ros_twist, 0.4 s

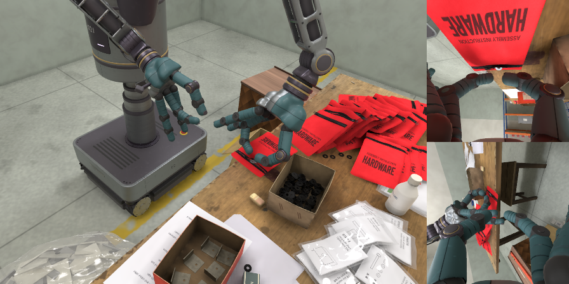R 195 610 89, -3 88 -47, 1 -47 -88, 29, tips 0 -30 232, 37 164 207, 0 28 235, -37 164 206. L 185 844 31, 52 -15 -84, 25 97 -1, 18, tips 0 24 208, 37 -164 207, 0 -22 210, -37 -164 207. Camera 825 1182 691, -60 -47 -65, -65 76 5

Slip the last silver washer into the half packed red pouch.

right_twist: {linear: {x: 0.000, y: 0.000, z: 0.000}, angular: {x: 0.00, y: 0.00, z: 0.00}}
right_gripper: {position: 0.029}
right_thumb: {thumb_x: 0.000, thumb_y: 0.000, thumb_z: 0.000}
right_index: {index_x: 0.000, index_y: 0.000, index_z: 0.000}
right_middle: {middle_x: 0.000, middle_y: 0.000, middle_z: 0.000}
right_ring: {ring_x: 0.000, ring_y: 0.000, ring_z: 0.000}
left_twist: {linear: {x: 0.002, y: 0.000, z: 0.010}, angular: {x: 0.00, y: 0.00, z: 0.00}}
left_gripper: {position: 0.019}
left_thumb: {thumb_x: 0.000, thumb_y: 0.000, thumb_z: 0.000}
left_index: {index_x: 0.000, index_y: 0.000, index_z: 0.000}
left_middle: {middle_x: 0.000, middle_y: 0.000, middle_z: 0.000}
left_ring: {ring_x: 0.000, ring_y: 0.000, ring_z: 0.000}
